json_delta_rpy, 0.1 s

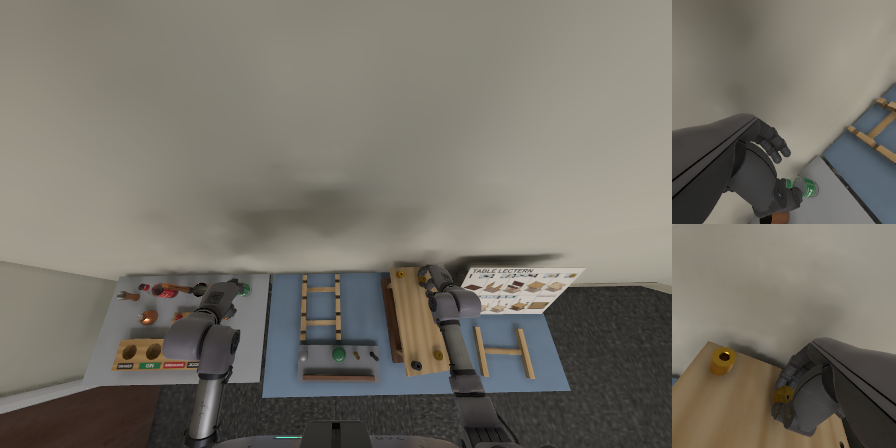R 363 -330 188, -1 26 -96, 97 -23 -8, 19, tips 13 30 123, 22 61 124, 5 67 125, -12 43 56, -28 40 51. L 271 307 351, -7 12 -99, -99 7 8, 42, tips 15 -19 124, 23 -75 126, 5 -75 125, -11 -40 66, -27 -37 59. Base. Head 0 67. Camera 218 0 1074, 39 0 -92, 0 -100 0

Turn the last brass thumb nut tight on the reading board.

{"right": {"position": {"x": -0.5, "y": 0.2, "z": -0.9}, "grip": 0.07, "thumb": {"thumb_x": -2.0, "thumb_y": -11.1, "thumb_z": 3.0}, "index": {"index_x": 0.0, "index_y": 4.0, "index_z": 0.9}, "middle": {"middle_x": 0.0, "middle_y": 7.0, "middle_z": 2.0}}}
